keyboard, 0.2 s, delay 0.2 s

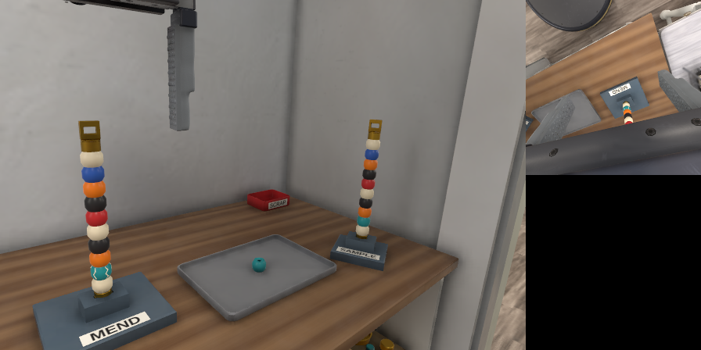R -116 20 231, 0 100 0, -86 0 -51, 110. Base. Camera 314, 1 24 97, 100 -4 0

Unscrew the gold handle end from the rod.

> d1 w1 B 4 -17 1.0
